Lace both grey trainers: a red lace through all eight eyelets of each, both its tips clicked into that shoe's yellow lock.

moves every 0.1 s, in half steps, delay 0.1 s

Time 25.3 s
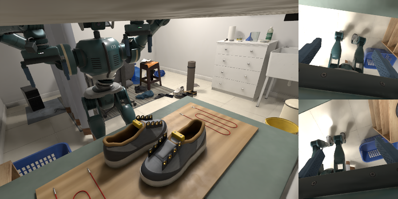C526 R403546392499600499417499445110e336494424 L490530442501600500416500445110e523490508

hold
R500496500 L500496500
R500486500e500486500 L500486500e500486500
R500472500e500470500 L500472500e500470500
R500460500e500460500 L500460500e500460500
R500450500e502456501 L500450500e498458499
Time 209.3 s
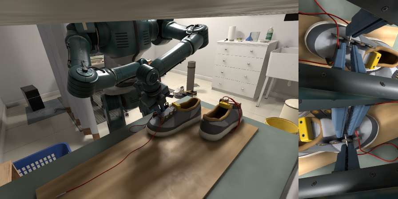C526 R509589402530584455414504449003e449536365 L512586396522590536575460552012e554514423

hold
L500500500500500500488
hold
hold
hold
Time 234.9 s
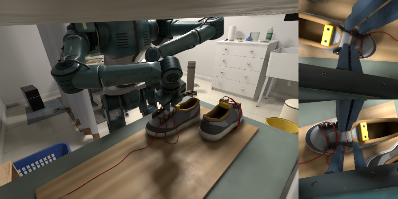C526 R522578388506588548578466552018e443531361 L516578397521593468416500445003e574506435

R495510518
R493506514
hold
hold
R500500500500500500488
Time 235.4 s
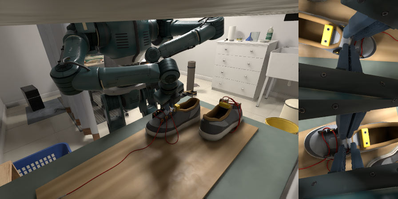C526 R520580391506588548578466552013e442532361 L516578397521593468416500445003e574506435

hold
hold
hold
hold
hold
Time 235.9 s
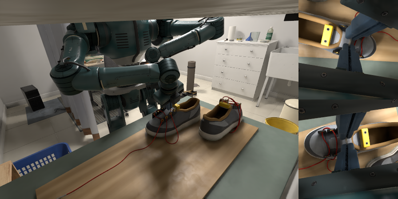C526 R520580391506588548578466552003e442532361 L516578397521593468416500445003e574506435

L500500500500500500510
hold
hold
hold
L498498503
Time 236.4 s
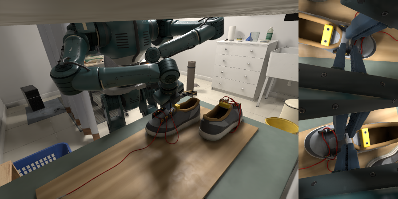C526 R520580391506588548578466552003e442532361 L516578397521593468416500445013e574506435

L492494512
R499502502498500496500 L488492518
R494502506492502487500 L487496520
R492504509486504481500 L486500522497500498500
R492504509488504482500 L485504523494502494500
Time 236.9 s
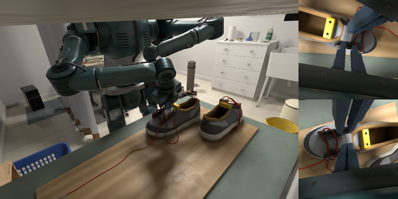C526 R520580392512589544577464553003e439532361 L514577401521592468416500445013e573506435

R494506506490504486500 L486508522492502490500
R495508504494502491500 L488514518488504485500
R496512502497502493500 L492522512487504484500
R500516500e494500501 L498530503490504486500
R501516498500500500500 L502528497492502490500
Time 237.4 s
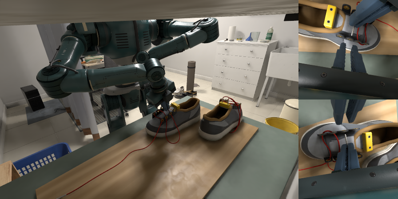C526 R518583393523590537574460554003e432534360 L511581405530586458415504447013e566508429

L502514497
hold
hold
hold
R501500503 L501502498
R501500506 L504502498
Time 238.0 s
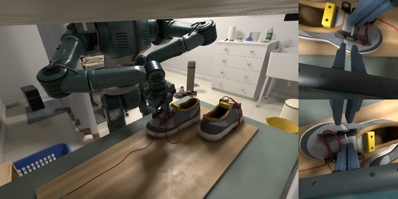C526 R518584393522590537574460554003e432534361 L511584405532584455415505448013e563510428

R495502511 L504502498
R489504517 L502502497
R487504520 L502504497
R488504518 L503506495
R492502512
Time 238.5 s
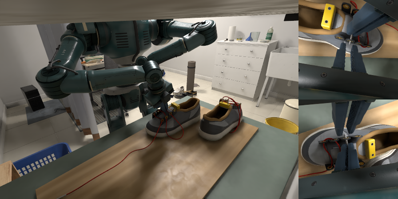C526 R516585397522590537574460554003e431534361 L512585404532584455415505448013e564511428

hold
hold
L500500500502502501488
hold
L500500500501500498500
